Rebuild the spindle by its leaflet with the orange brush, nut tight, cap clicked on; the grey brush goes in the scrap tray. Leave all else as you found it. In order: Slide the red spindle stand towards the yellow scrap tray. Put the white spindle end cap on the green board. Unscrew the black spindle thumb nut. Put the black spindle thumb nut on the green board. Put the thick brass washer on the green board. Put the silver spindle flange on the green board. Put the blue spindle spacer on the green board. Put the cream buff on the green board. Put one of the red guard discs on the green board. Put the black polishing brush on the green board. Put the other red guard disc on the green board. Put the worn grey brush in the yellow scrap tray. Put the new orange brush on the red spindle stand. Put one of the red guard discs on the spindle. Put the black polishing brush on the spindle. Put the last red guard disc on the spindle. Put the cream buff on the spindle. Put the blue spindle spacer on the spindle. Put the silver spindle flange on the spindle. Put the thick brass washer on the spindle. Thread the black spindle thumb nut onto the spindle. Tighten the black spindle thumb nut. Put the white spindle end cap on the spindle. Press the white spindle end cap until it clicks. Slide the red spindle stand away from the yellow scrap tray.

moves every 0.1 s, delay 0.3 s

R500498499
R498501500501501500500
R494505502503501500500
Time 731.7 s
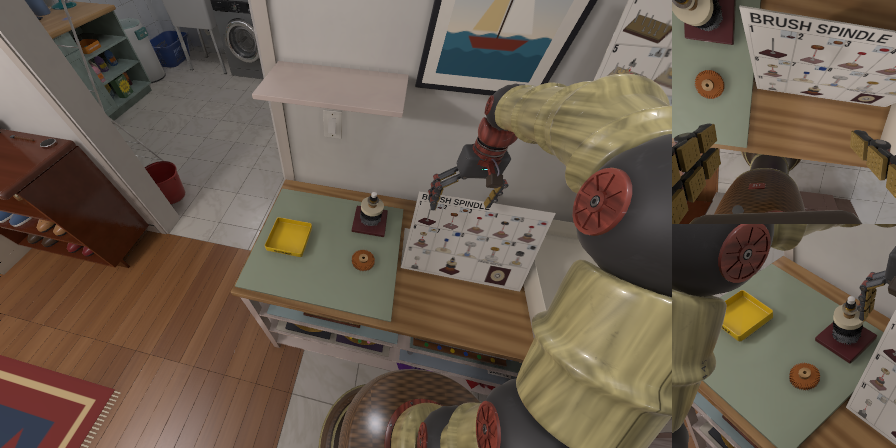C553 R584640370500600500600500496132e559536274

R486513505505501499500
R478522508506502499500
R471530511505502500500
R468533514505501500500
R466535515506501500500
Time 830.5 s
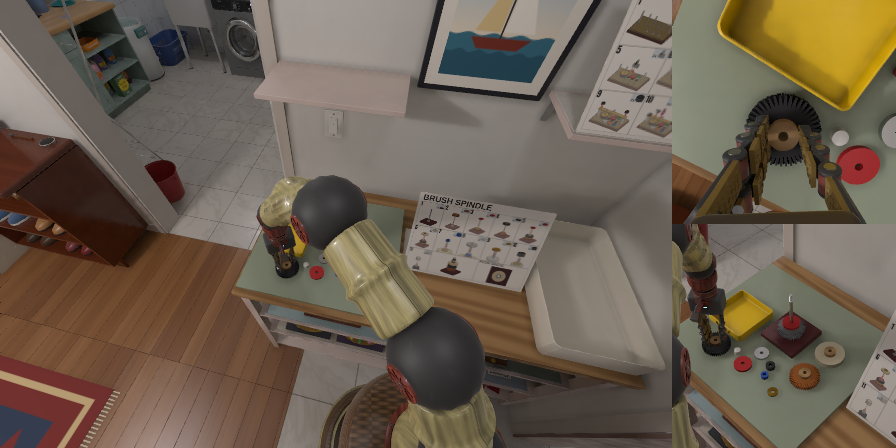C553 R458723371500600500593500536031e502579310

R501499500500500500536
hold
hold
hold
hold
hold
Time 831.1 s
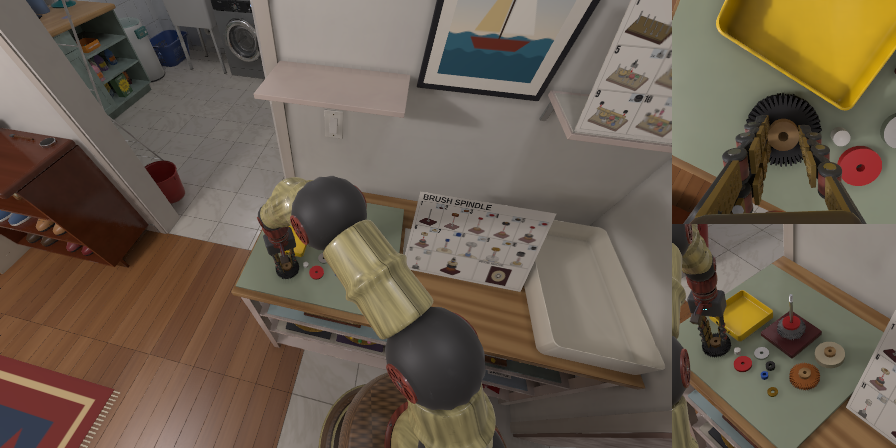C553 R458723371500600500593500536032e501579311

hold
hold
hold
hold
R501497499
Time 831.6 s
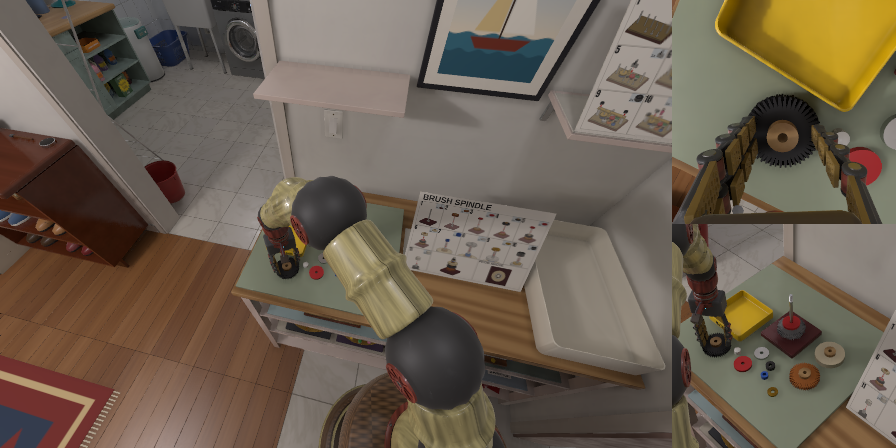C553 R458723371500600500593500536067e501579310

R501491499
R501482499
R502468500
R505458501
R509452507
R515452512
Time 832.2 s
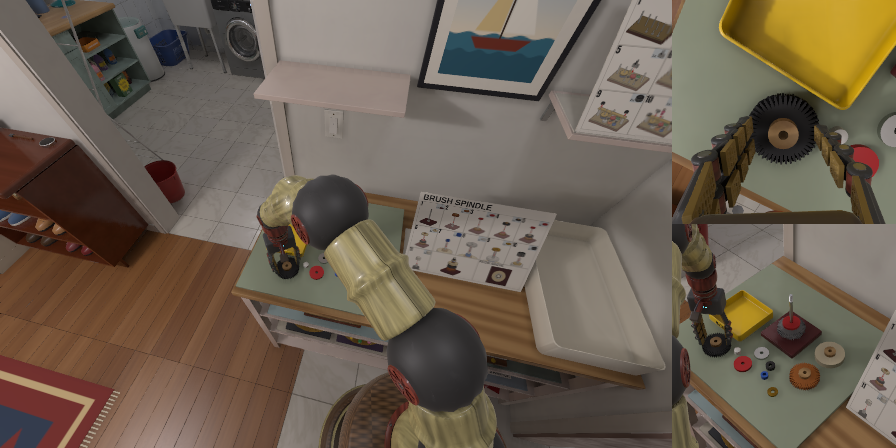C553 R458718371500600500593500536067e503575308

R522457518
R528463523
R532468527
R534472528
R535474529
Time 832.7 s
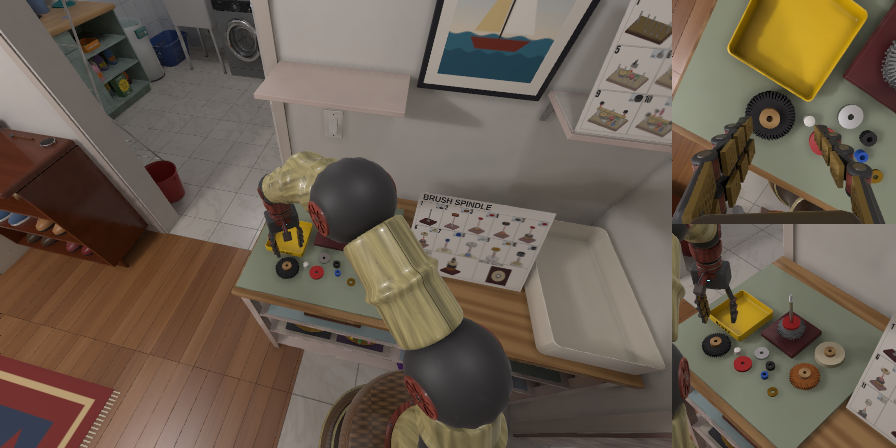C553 R465695378500600500593500536067e512564305

R536477529
R537484531
R538490532
R537497530
R534500527
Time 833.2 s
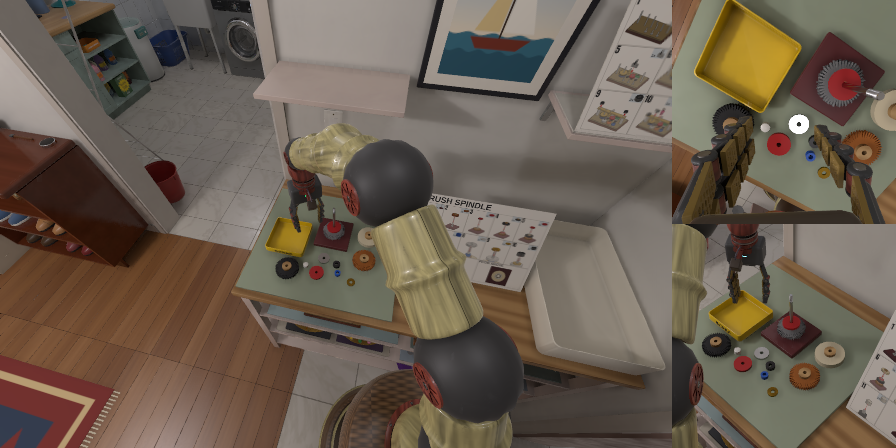C553 R483682393499600500593501536067e522562310

R525501519
R515500511
R507499504
hold
hold
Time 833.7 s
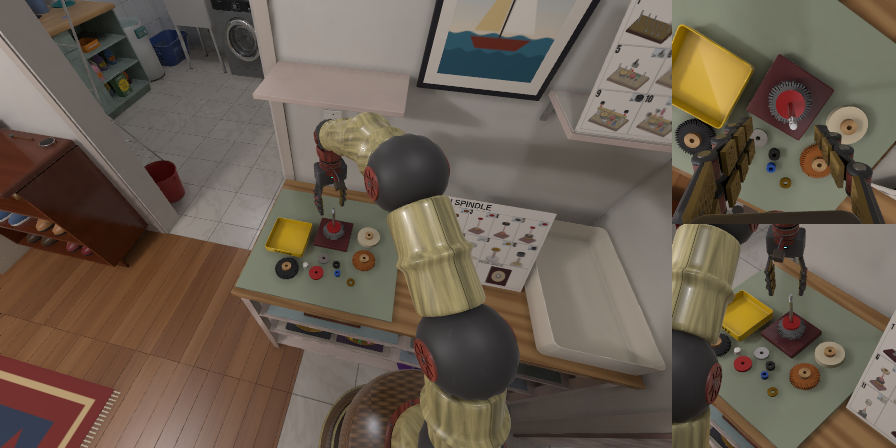C553 R499682407499600500593501536067e528567316

hold
R501507499
R501518499
R501533499
R501544499
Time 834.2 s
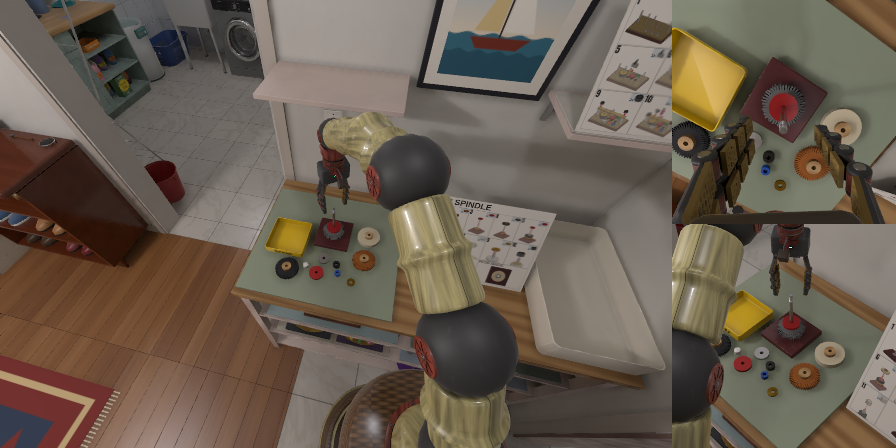C553 R500682409500600500593500536067e528567317

R501551498
R501549499
R501537498
R501523498
R501509498
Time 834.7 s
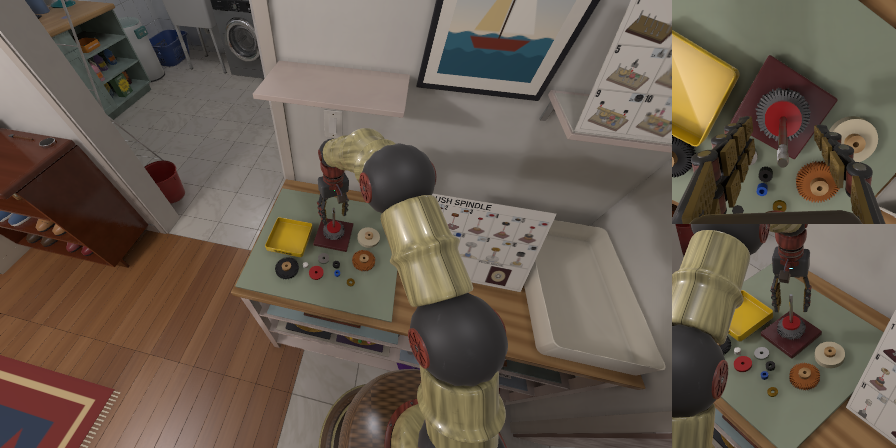C553 R500704409500600500593500536067e526579325

hold
R501498499
hold
R501498499500500500475
R501498499
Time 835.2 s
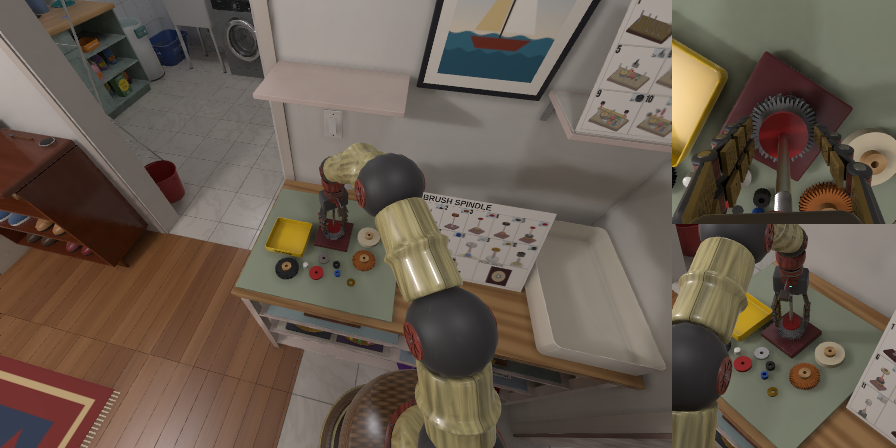C553 R500713408500600500593500536067e525582326

hold
hold
hold
hold
hold
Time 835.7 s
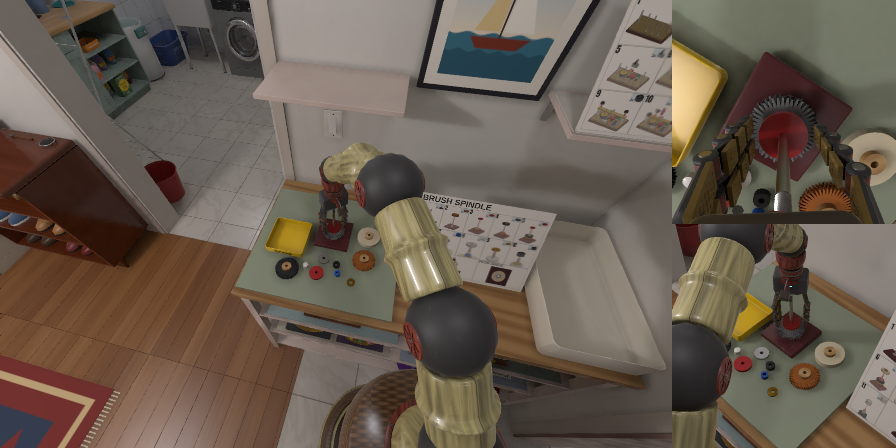C553 R500713409500600500593500536060e525582326

hold
hold
hold
R501497499
R501492499
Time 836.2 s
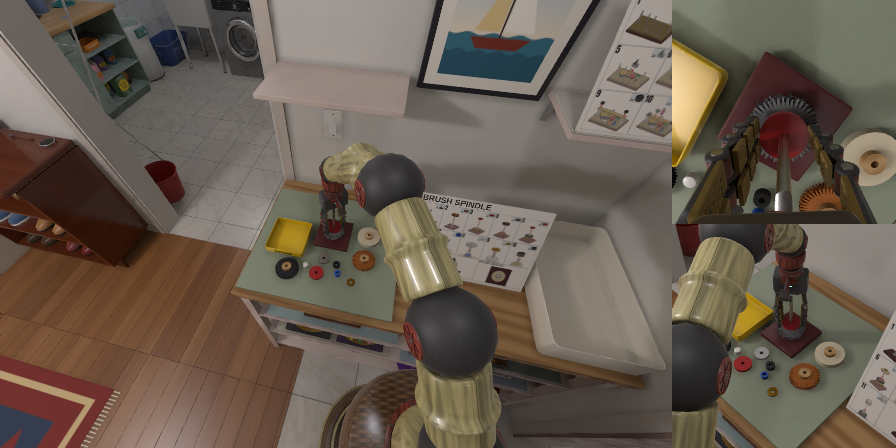C553 R500713409500600500593500536052e525582326

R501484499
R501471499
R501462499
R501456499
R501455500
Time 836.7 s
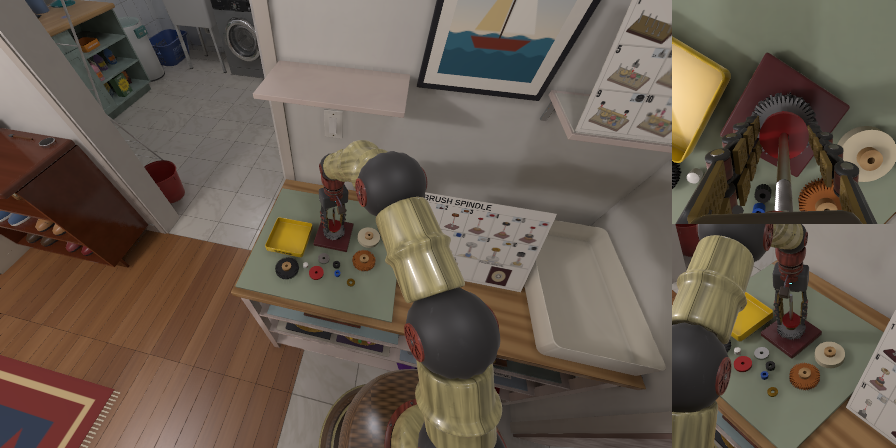C553 R500707408500600500593500536052e526579324

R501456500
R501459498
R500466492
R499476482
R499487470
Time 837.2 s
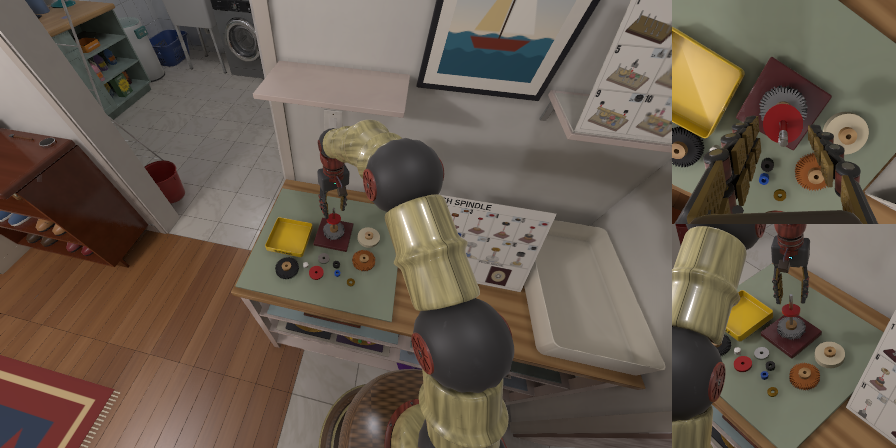C553 R500685408500600500593500536051e528568318

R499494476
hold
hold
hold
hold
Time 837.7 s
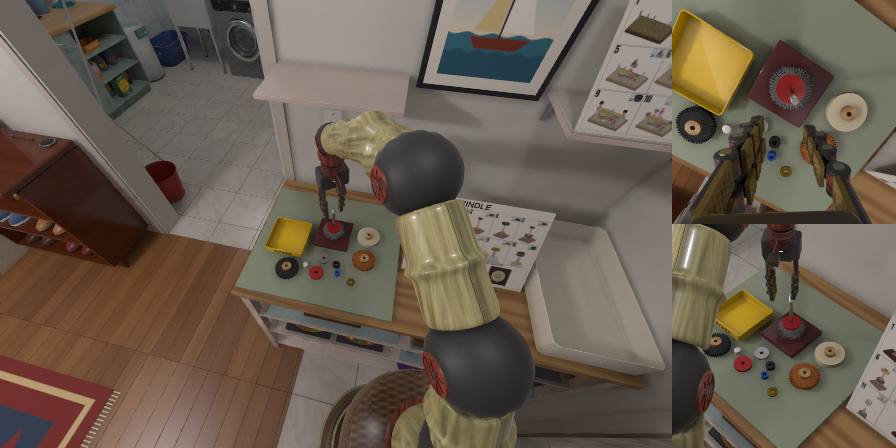C553 R499678400500600501593500536042e528561311

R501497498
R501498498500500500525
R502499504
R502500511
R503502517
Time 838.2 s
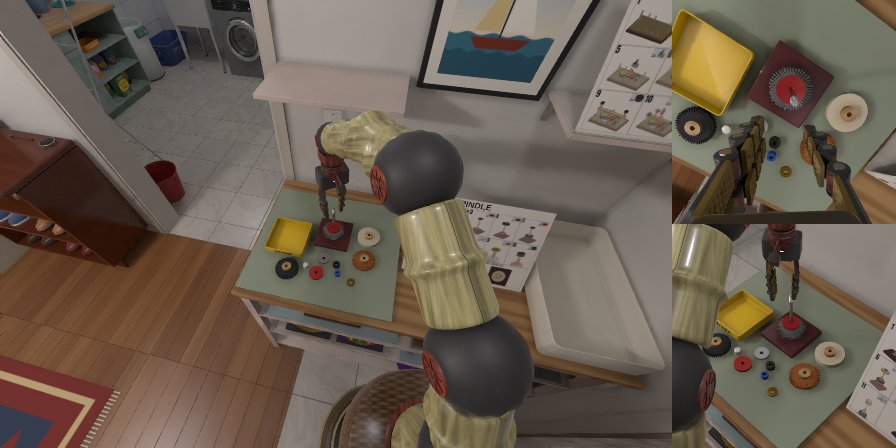C553 R499679400500600500593500536042e528561311

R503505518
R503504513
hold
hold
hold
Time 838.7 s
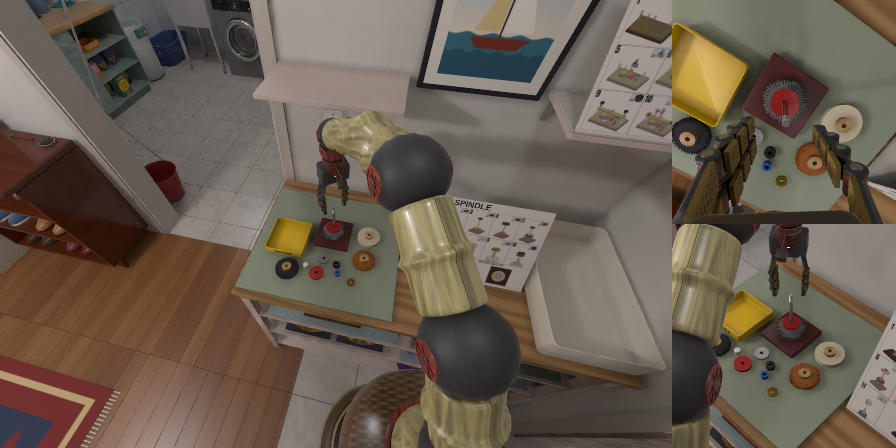C553 R500681407500600499593500536067e528567316

hold
hold
R501499500
hold
R501498499
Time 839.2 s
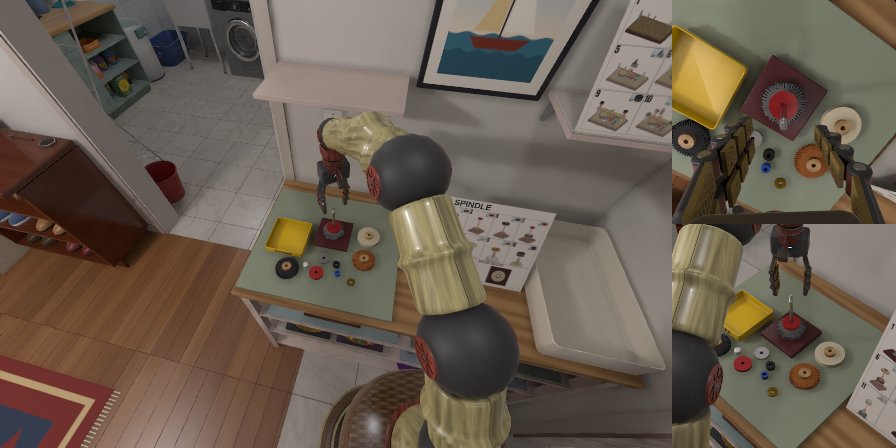C553 R500681408500600500593500536067e528567317

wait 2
R501507499
R501518499
R501533499
R501544499
R501551499
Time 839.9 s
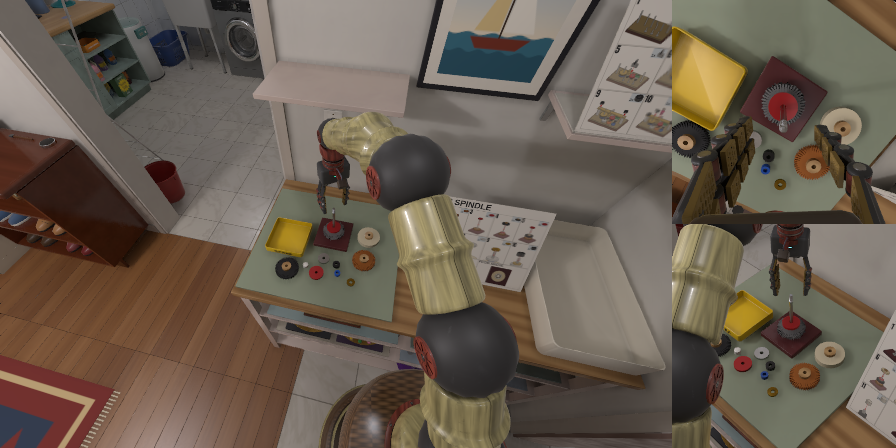C553 R500684408500600500593500536067e527569318

R500549500501500501500
R501537499
R501523498
R501509498
hold
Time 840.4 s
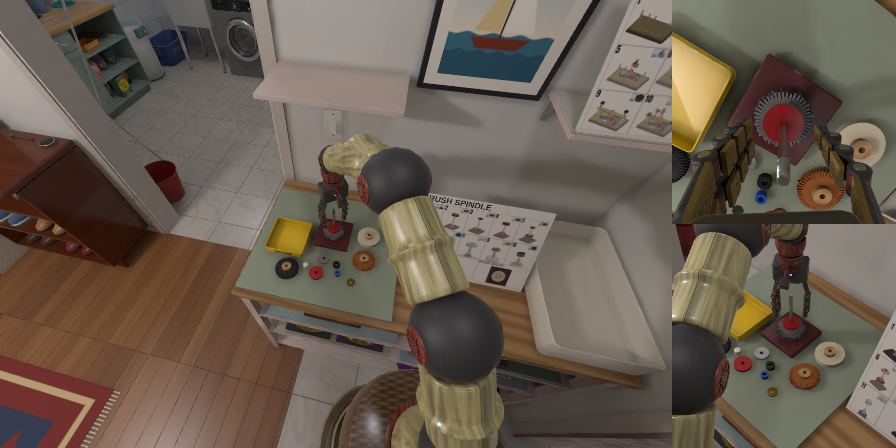C553 R500709408500600499593500536067e525581325

hold
hold
hold
hold
hold
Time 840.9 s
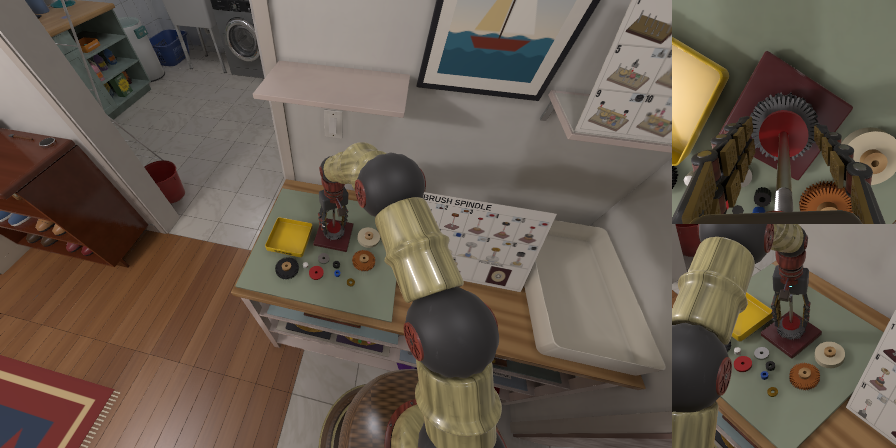C553 R500713408500600500593500536067e525582326

hold
R501497498500500500475
hold
R501498499
hold
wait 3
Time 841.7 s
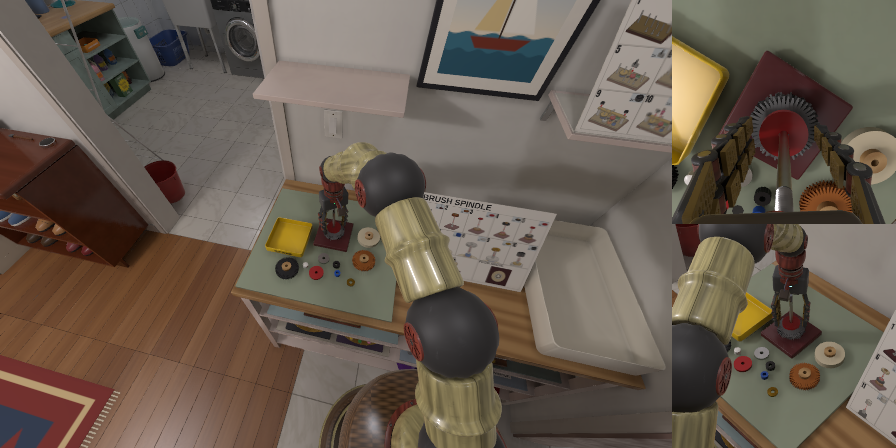C553 R500713408500600500593500536063e525582326

hold
hold
hold
R501494499
R501488499
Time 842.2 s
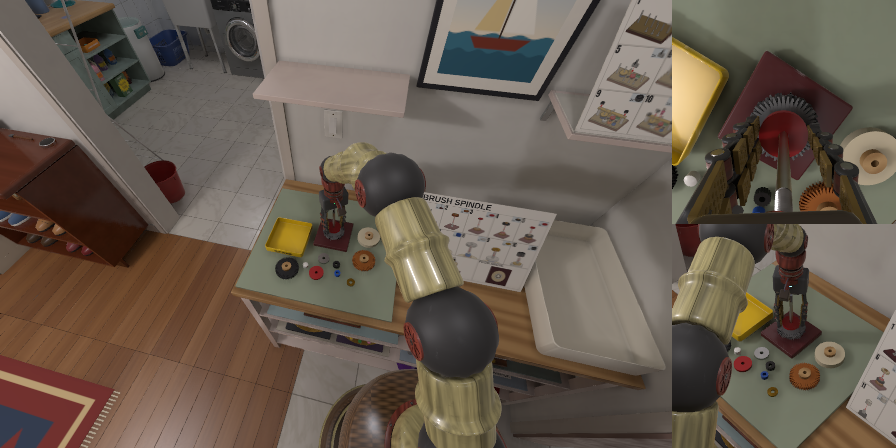C553 R500713408500600500593500536051e525582326

R501478499
R501467498
R501459498
R501456499
R501456500
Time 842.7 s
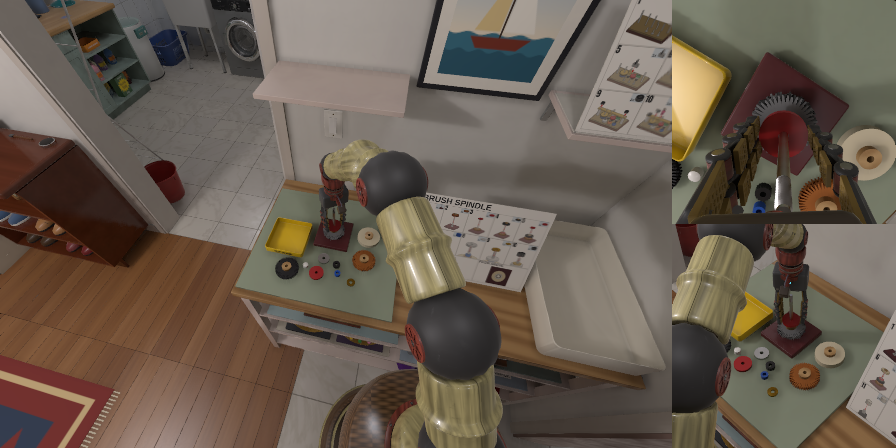C553 R500707408500600500593500536051e526577323

R501456500
R500461495
R500471487
R499483475
R498492461
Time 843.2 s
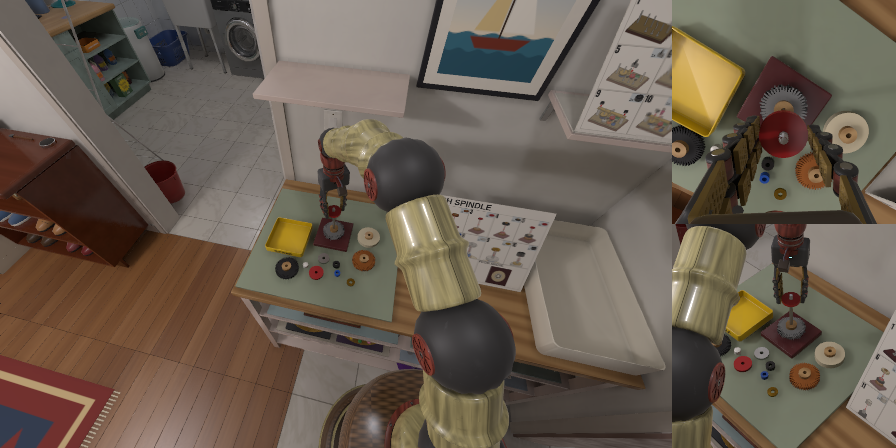C553 R500684408499600500593500536051e528567317

R497499452
R497504449
R497512450
R497520453
R497527456
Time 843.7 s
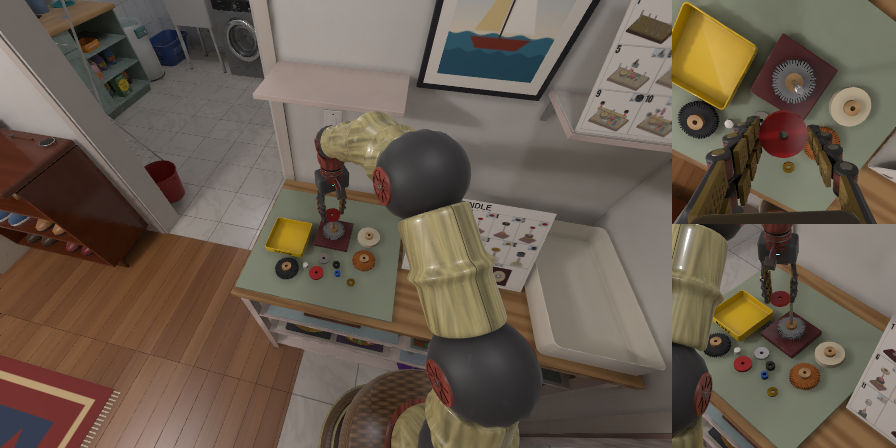C553 R499679391500600501593500536051e529555303

R497530459
R498532461
R498535463
R499540468
R499544476
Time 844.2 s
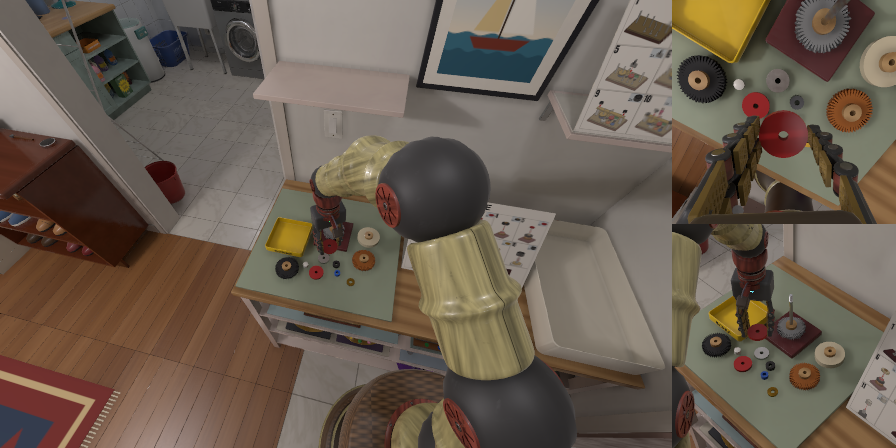C553 R497693367500600500593500536051e527554295

R500545484
R501544491
R501536496
R501524498
R501512498
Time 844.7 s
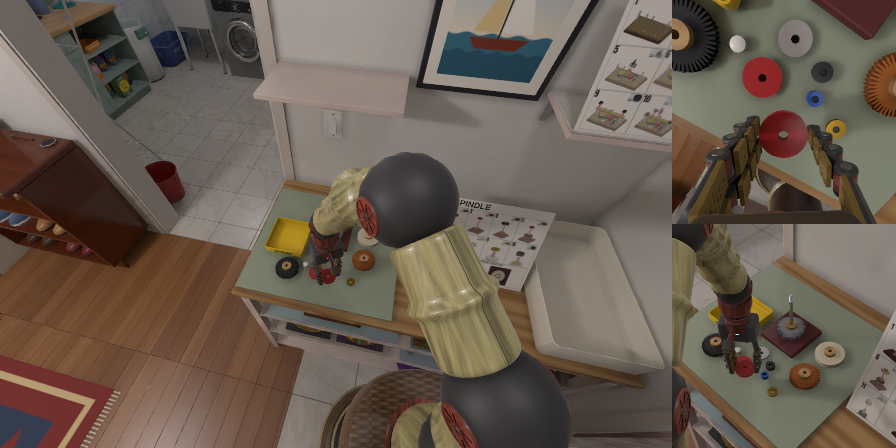C553 R496717355500600500593500536051e521563302

hold
R501499499
hold
hold
R501498500500500500511
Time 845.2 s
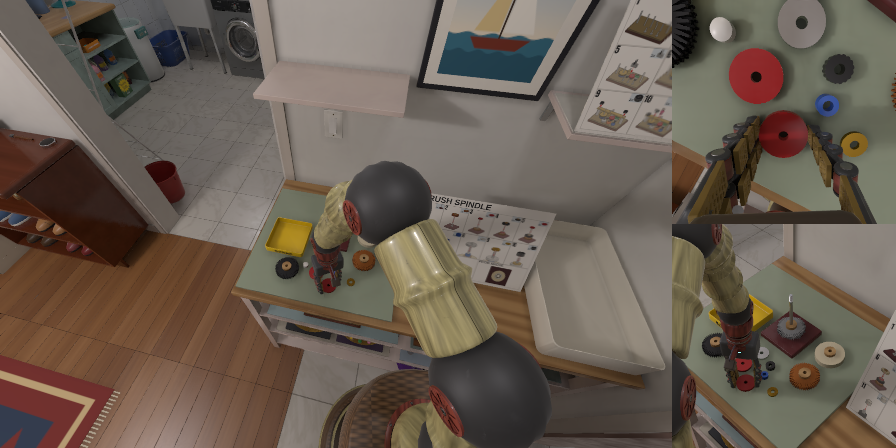C553 R496727354500600500593500536051e520568305

hold
hold
hold
hold
hold
